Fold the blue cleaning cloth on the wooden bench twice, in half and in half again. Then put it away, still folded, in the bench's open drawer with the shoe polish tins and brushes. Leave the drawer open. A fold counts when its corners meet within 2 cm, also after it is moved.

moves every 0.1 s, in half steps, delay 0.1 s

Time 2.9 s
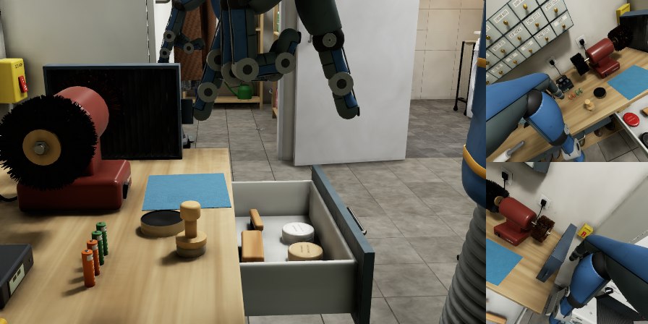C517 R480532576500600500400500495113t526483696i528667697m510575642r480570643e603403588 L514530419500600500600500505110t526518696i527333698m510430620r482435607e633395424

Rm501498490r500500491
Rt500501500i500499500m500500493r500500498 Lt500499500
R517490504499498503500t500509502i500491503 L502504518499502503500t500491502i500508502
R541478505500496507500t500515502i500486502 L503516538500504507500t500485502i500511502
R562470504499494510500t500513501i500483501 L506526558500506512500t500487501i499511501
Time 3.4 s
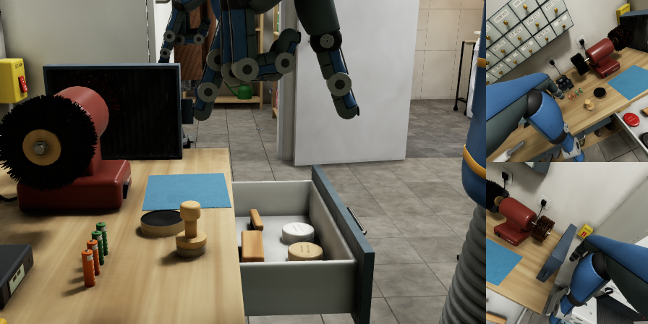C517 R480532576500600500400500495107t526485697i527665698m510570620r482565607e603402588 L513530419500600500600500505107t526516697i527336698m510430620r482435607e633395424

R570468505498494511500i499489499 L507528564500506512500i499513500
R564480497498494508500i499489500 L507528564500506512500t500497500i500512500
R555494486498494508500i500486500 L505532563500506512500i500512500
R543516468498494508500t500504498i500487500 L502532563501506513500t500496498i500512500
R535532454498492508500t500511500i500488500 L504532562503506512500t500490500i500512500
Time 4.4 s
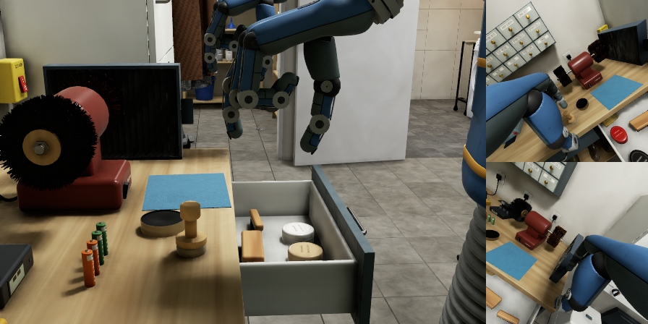C517 R499537563481598497403481485054t527515698i527620700m510570620r482565607e612394592 L513546447481598501598519495056t526485698i527377700m510430620r482435607e621397434

R527550442496492509500t500511500i500495500 L505532563502506511500t500490500i501512500
R526550441496492512500t500511500i500497500 L505532563502508511500t500490500i500505500
R526550441496492512500t500512500 L505532563500508512500t500489500i500505500
R526550441496494512500t500502500i500498500 L506532565502508511500t500487500
R526552441496492509500t500504499i500494499m500500498r500500498e446552487 L505530563503506512500t500498500i500502500
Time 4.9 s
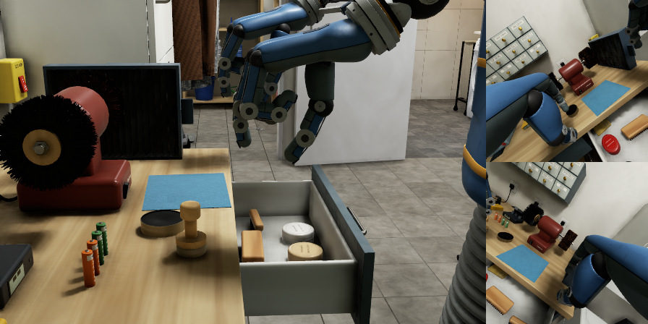C517 R504549549472596494406471481032t527533698i528611700m510570620r482565607e606401585 L513553461472596503595528490032t526469698i528390700m510430620r482435607e612402441

R523550443496492509500t500502500i499499500m501500500r500500499e439554501 L504530559502506511500t500496499i500506499m500500498r500500498
R519548448496492509500t500507499i500497499m500500499r500500498e430558521 L503532557502506511500t500496500i500501500m500499500r500501500
R511544458496494509500t500503500i499502500m500500501r500500501e435560517 L498532549502506511500r500500501
R503540467497496507500i500499500r500500501e444558512 L493534538502506511500t500496500i500499500r500500501
R494536475496496505500t500504499i500495499m500500497r500500497e453554504 L487532525503506508500i501503499m499500500r500500499
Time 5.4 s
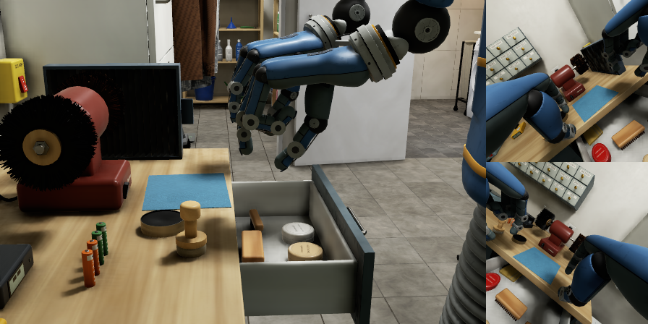C517 R508560535464593491410463476024t527539697i528608699m511570619r482565605e595412582 L513561474463593505592537486022t527459698i528393700m510430619r482436607e601410448

R488532481496496505500t500501500i500499500m500500501r500499500e454550513 L485530517503504508500t500495499i501507499m500500496r500500496
R486530485498496504500i500503501r500500501e448554530 L484530515503504508500t500499500i500501500m499500500r500500499
R484530489498496504500i499505501e448556533 L485532517503504508500t500496499i500503499m500500499r500500499
R483530492498496504500e456554521 L484530515503502508500t500501501i500496501m500500503r500500502
R485532491496496505500e464552506 L484530512503502508500m500500502r500500502
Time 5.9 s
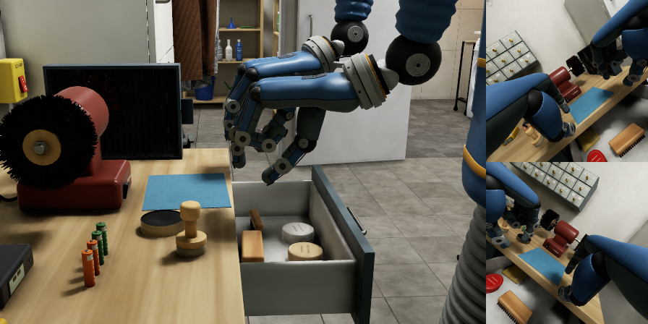C517 R505569530461591489412459475024t527540697i528610700m511570620r482565606e585423585 L509569479457590508589543484016t527455697i529397699m510430618r482436605e592420447

R485530488e468552499 L484530512501502509500
R485530488499498506500e469552496 L484530512501504509500t500501500
R483530487499498506500e471552495 L484532515501504509500
R484532489499498506500e472554494 L483532513503502508500
R487522491498498504500e478544495 L489524512
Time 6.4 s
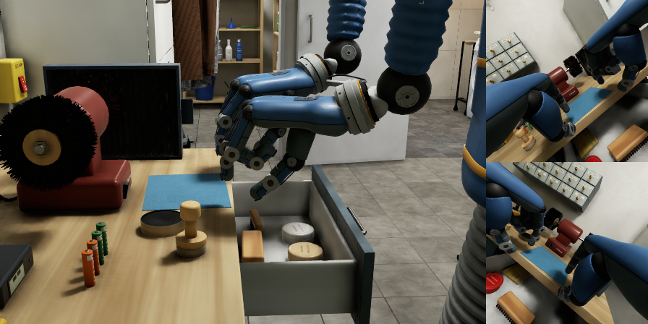C517 R501577527458590487414456473024t527540697i527610700m511570620r482565606e579432585 L504577482452587510585549482019t527457698i529394700m510430620r482436607e585431447

R495510496e486528497 L494510509
hold
hold
hold
hold
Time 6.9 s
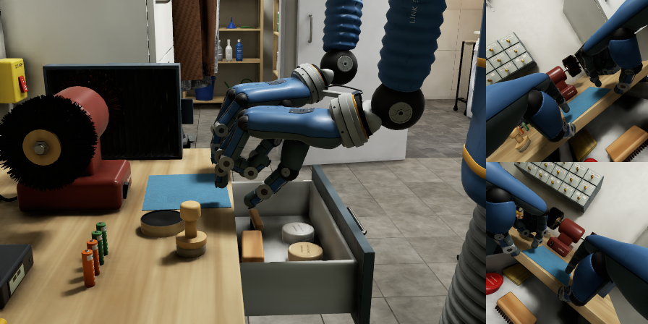C517 R499580526457589486415455473024t527540697i527610700m511570620r482565606e577437584 L502580483450586511584551482019t527457698i529394700m510430620r482436607e582436447

hold
hold
R504494502 L504494502
R505494504
hold
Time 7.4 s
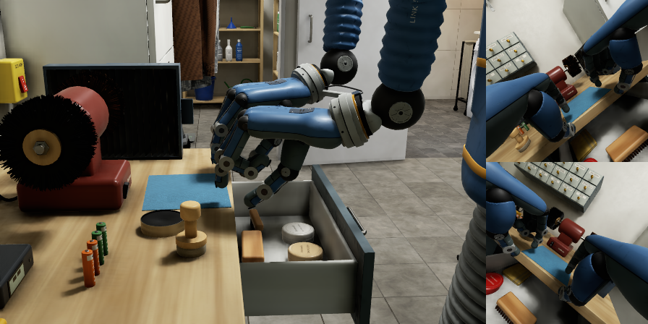C517 R499580526457589486415455473024t527540697i527610700m511570620r482565606e577437584 L502580483450586511584551482019t527457698i529394700m510430620r482436607e582436447

hold
hold
R491510501 L489508502
R481520500 L479520501
R474530500 L475528502
R477528501 L479528501
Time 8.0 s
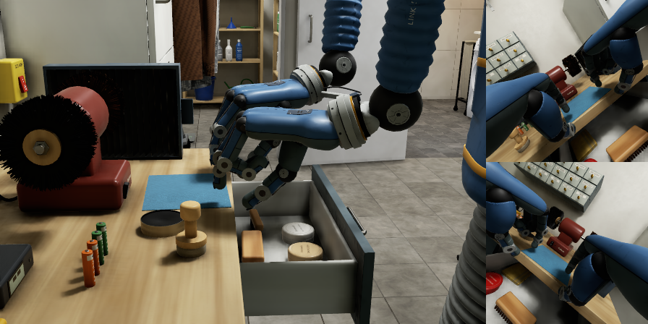C517 R498582526457589486415455473024t527540697i527610700m511570620r482565606e576438584 L500582483450586511584551482019t527457698i529394700m510430620r482436607e582438447

R487522501 L488522500499500503500
R496516500 L496518500
R500514500 L498514501
R498514501t500500501 L498514501
R499512503 L498510501t499499500
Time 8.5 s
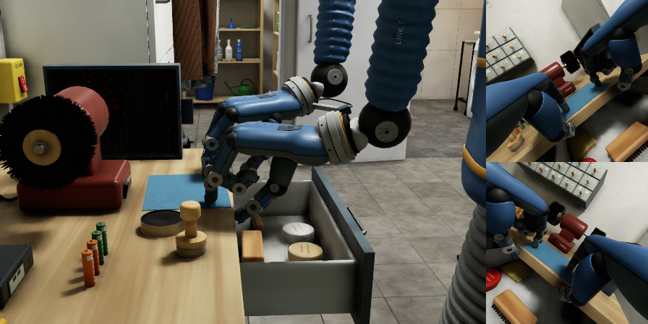C517 R494587525457589486415455473025t527539698i527611700m511570620r482565606e573444584 L497588483450586511584551482020t527458698i529393700m510430620r482436607e579444448

Li499501499
Ri500499500 L498508501t499498499i498501499
hold
Rt500502499 Lt500497499i498501500m501500500
R501508502t499503499i500498500 L500506500t501494499i500503499m501500499r500500499
R508506502498500501500t500508498i500496499m500500498r500500499 L507504500500500500500t501493499i501504499m500500497r500500497
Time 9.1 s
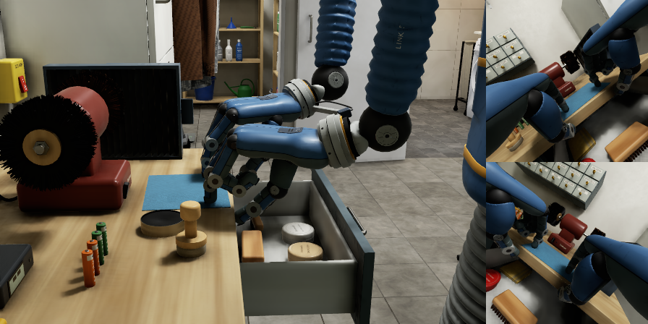C517 R494588525456588486416453473026t527538699i527610700m511570620r482565606e573446584 L497588483449585511583552482022t526458698i528393700m510430620r482436607e578446448

R517504504498500504500m500500496r500500497 L514500500500500504500m500500496r500499496
R520502502497500507500t500508499m500500496r500500496 L517500501500500507500m500501496
R518502503498500508500m500500497 L515500502501500509500r500500498
R515502502498500508500m500500498 L514502503502500511500i500503500m500500498r500500499
R514502503498500511500i500497500m500500498r500500499 L513502501502500511500r500500499
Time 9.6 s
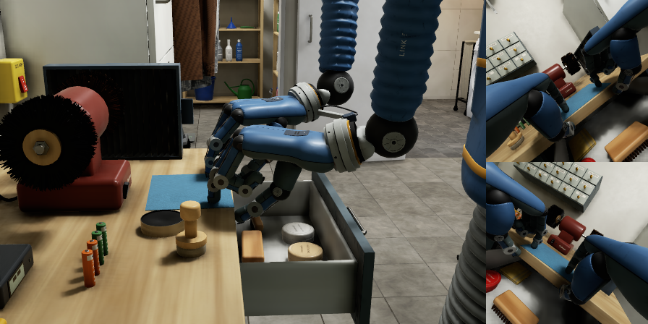C517 R495588525452586484418449474019t527545697i528609699m511570616r482565602e572447583 L499588483445583511581556482015t527453697i528394699m511430615r482435602e577448447

R513502501498500511500i500496500e485536507 L511502502502500511500t500498500i500504500m500500499r500500499
R513504501496500512500t500502500i500496500m500500498r500501498e483540513 L511500502502500511500t500497500i500505499m500500498r500500498
R513504501494500513500t500500501i500499501m500500506r500500505e481548515 Lt499501501i499501500m500500506r500501505
R513502501494500513500t500501501i501493501 L507498503t499499501i500502501
R513500501496500509500t500502500i501495500 L507496503t499498501
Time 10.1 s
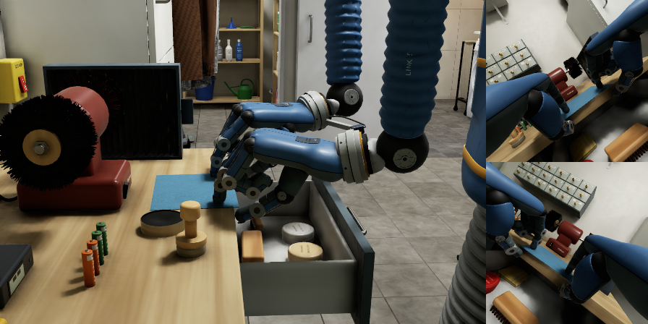C517 R497588525444581482423441475016t527547697i528608700m511570615r482565602e570454584 L500588483439578513576563484011t527450697i528396699m511430615r482435602e576454445

Rt500504500i500498499 Lt500496500i501504500
R508498502t500504500 L507496503t500496500i501507500
Lt500496500
R507494500t500503500 L507496503t500500499i500503499
R507494500t499504500 L507496503500500500500t500492498i501511497m500500497r500499498
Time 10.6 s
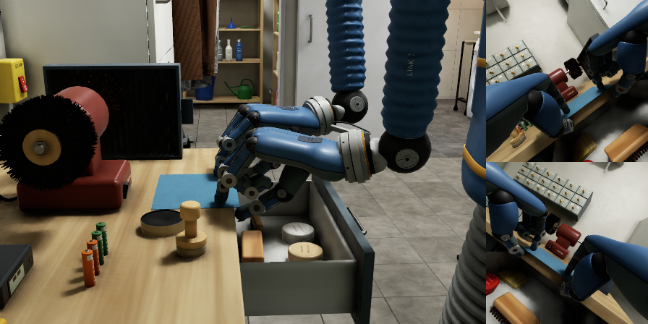C517 R499588525440578481426437476011t527551698i528606700m511570620r482565606e569457584 L501588483438578513576563484006t527446698i529399701m511430620r482436606e576453445

R507492500 L507496503t500498500i500503499m499500500r500499500
Rt500504500 Lt500495499i501508498m500500499r500500499
R504494502t501504499i501495499m500500499r500500499 Lt501486495i503518494m500500496r500500496
Rt501512496i502485497m500500495r500500496 L504498502t503475491i505529490m500501495r500500495
Rt500501500i501495500m499500500r500499500 Lt502480493i504523492m500500495r500500495
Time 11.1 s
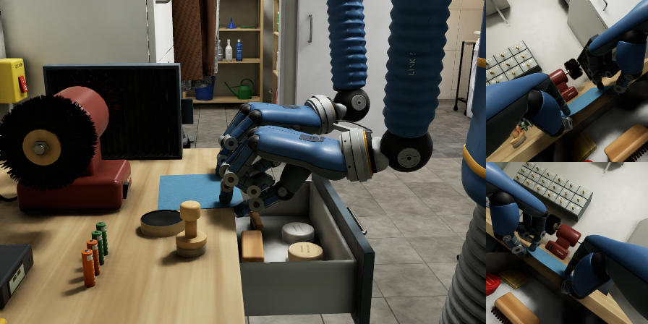C517 R500588525440578481426438476005t527557698i528604699m511570620r482565606e569456584 L501587483438577513576563484000t527438696i530407698m511430617r482435604e576453445

Rt499495501i500496501r500500502 Lt502486495i503516494m500500495r500500495
Rt500505499i500495499m499500500r500500499 Lt501489497i502513496m500500495r500499495
Rt502521493i503481493m500499495r500500495 Lt500493498i501509497m500500495r500499496
Rt503529490i504474490r500500495 Lt500497499i501505499m500499496r500498497
R503502501500500500500t502519493i503481493m501500495r500500495 Lt499501500i500502500m500499499r500499500
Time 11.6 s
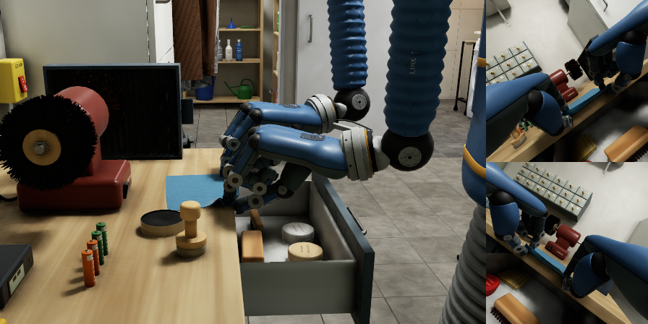C517 R500587525440578481426437476000t527565695i530593698m510570617r482565603e569456584 L502587484438577513576563484000t528437696i530411698m511430609r482434596e576453445

R501502502t501514495i502485495m501500495r500500495 Lt499502501i500500501m500500502r500500503
Rt501510497i502489497m500500495r500501495 Lm500501504r500501504
Rt500506498i501492498m500500495 Li500501500
Rt500502500i501496499m500501497r500502498 Lt500504501i500498501m500500504r500501503
Rt500498501i500500501m500501500r500501501 Li499497501m500500504r500501508
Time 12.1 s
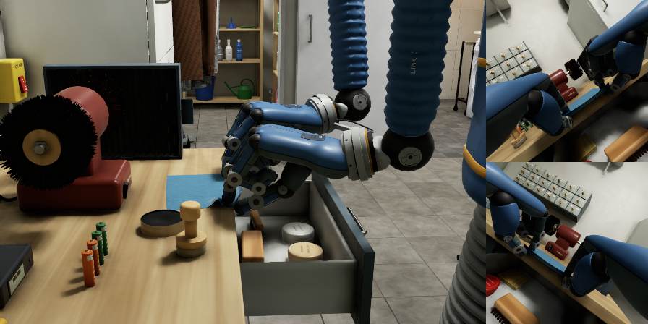C517 R500587525440578481426437476000t528567695i530593698m511570609r482566595e569456584 L502587484438577513576563484000t527439697i530409699m511430611r482434598e576453445

Rt500497501i500501501m500500503r500500503
Rt500499500m500500504r500499504 Lm500500504
Ri500499499r500499503 Lm500500504
Rm500500502 Lm500500504
Ri500498500 Li500501500m500500503
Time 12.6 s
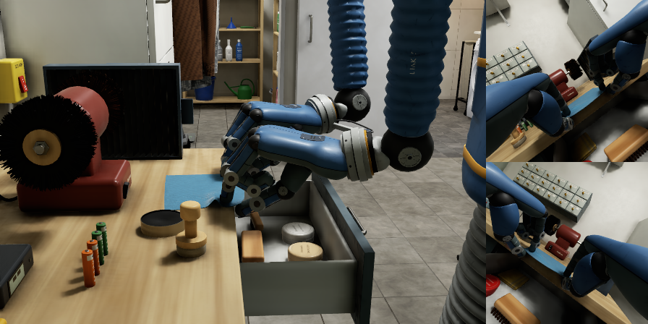C517 R500587525440578481426437476000t527564696i530595699m511570611r482566599e569456584 L502587484438577513576563484000t527442697i529405700m511430617r482435606e576453445

hold
R501500502r500500501 L501500502t500501501
R503494501 L504494502t500497499i501506498m500500499r500500499
R504490502 L504490502t501492498i502510497m500501495r500500495
R506484501r500500499 L507484503t501490497i502512496
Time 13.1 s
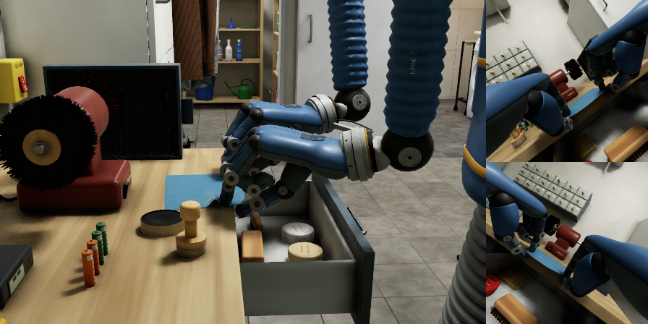C517 R500587525440578481426437476000t527564696i530594699m511570612r482565600e569455584 L502587484438577513576563484000t527442698i529406700m511430620r482435606e576453445

R507482500t499501500m500500499 L507482503m500501495r500500495
R507484500t500502500i500498499m500500497r500501497 L507484503m500500495r500500495
Rt500503500m500500495r500501496 Lm500500495
R502496503t500499502i500500501m499500509r500499508 Lm500500495r500499496
Rt499499502 Lm500500495r500499496
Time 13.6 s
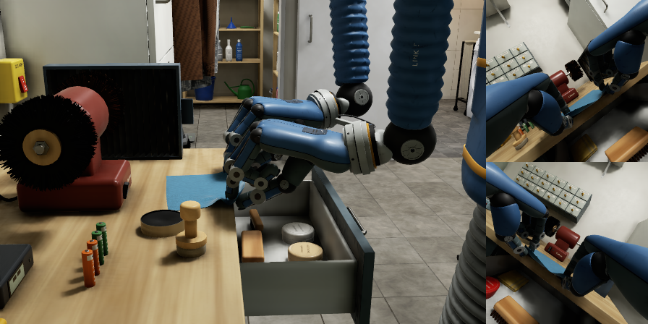C517 R501584525440578481426437476000t527566696i530592699m511570609r482566597e570453584 L503584484438578513576563484000t528437696i530412698m511431611r482435597e577450445

Rt499501501i500499501 Lm500500495r500499496
Rt500504500i500497500 Lm500500495r500499496
Rt500504500i500496500 Lm500499496r500498497
Rt500504500i500495500 Lm500498497
Ri501494500 Lm500498498r499498499
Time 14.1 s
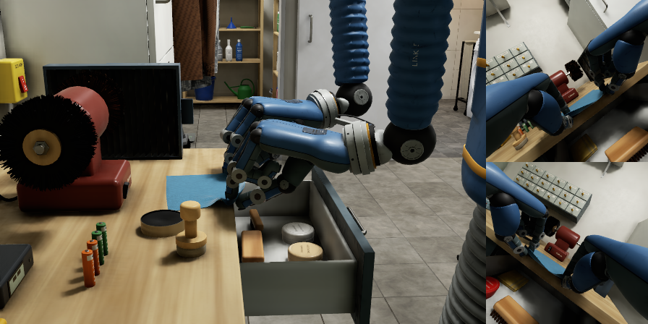C517 R501584525440578481426437476000t526566699i530592700m510570620r482565606e570453584 L503584484438578513576563484000t528437696i530412698m511430603r482433591e577450445

Rt500503499i500497499 Lm500498499
Rt500509497i501493497m500500498r500500499
Rt501514496i502488496m500499495r500500495
Rt501515496i502485496
Rm501500495r500500495
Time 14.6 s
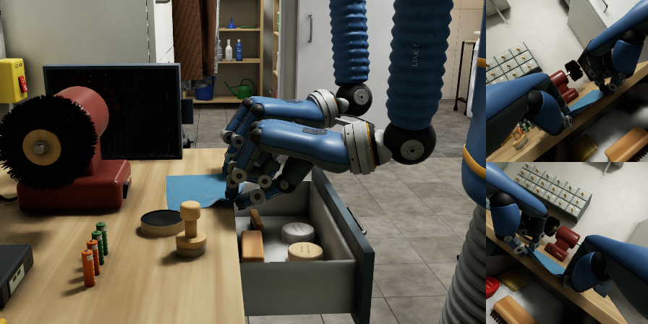C517 R501584525440578481426437476000t526567699i530591701m510570617r482565605e570453584 L503584484438578513576563484000t528437696i530412698m511428601r481431590e577450445

R501498502t501513496i502486496
R499498503t501506497i502491497m500500501r500500501
R497500502t500498498i500497498m500500505r500500505
R495502503t500490499i500504499m499500507r500500506
R495504503t500490499i499505499
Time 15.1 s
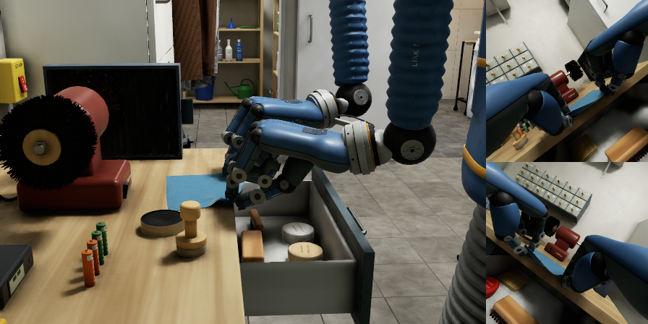C517 R500585525440578481426437476000t527564699i530590700m511570615r482565602e570453584 L503584484438578513576563484000t528437696i530412698m511428601r481431590e577450445

R499506503t500490499i499506500m500500502
R501508502t500497500i500502500
R503508501
R501506502t500500501i500501500
R504502502t500504499i500497499m500500498r500500499
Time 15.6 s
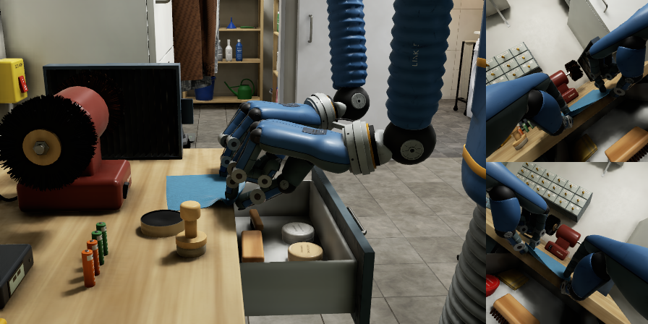C517 R499587525440578481426437476002t526554698i529595700m511570620r482565606e569455584 L503584484438578513576563484000t528437696i530412698m511428601r481431590e577450445

R506500501t501508498i501492498m500499495r500500495
R507498500t501510497i502490497m500499495
R508496502m500499495r500500495
R510496501i501493498m500500495r500500495
R507494500m500500495
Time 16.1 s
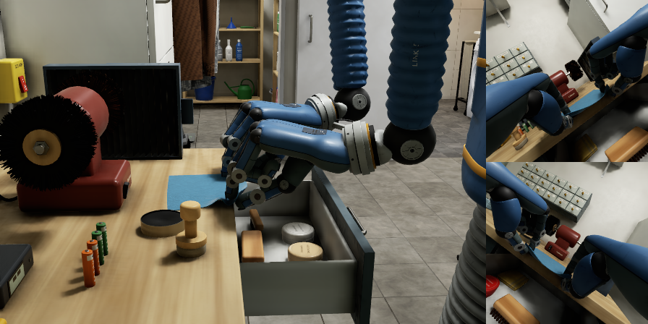C517 R500586525440578481426437476000t528562696i530592699m511569614r482565601e569455584 L502584484438578513576563484000t528437696i530412698m511428601r481431590e577450445

Rm500500495r500501496
R504494502m500500495r500501496
R504492502m500500495r500501496
R504490502m500500495r500501496
R503488501i501495499m500501496r500502497
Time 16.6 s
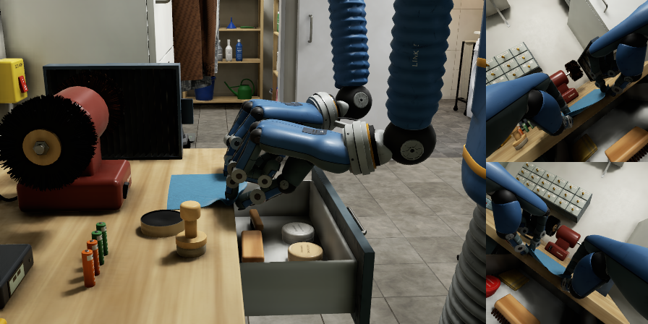C517 R501586525440578481426437476000t528562696i530590698m511570606r482566594e570454584 L503585484438578513576563484000t528437696i530412698m511428601r481431590e577450445

Rm500502497
R501492502m500502498r499502499
Rt499504499i500495498
hold
hold
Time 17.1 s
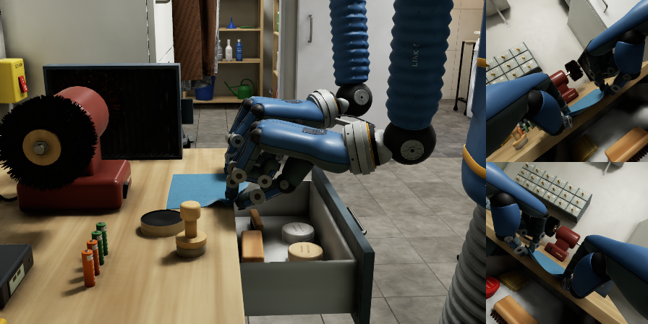C517 R501584525440578481426437476000t528562696i530589698m511572601r481569590e570453584 L503584484438578513576563484000t528437696i530412698m511428601r481431590e577450445

R504486502 L504486502
R502476503 L502474503
R494462502501500497500 L494462502500500496500
R484458501502500492500 L484458501497500492500
R469456500505500485500 L469456500496500483500
R458456501506500480500 L459456502494502480500
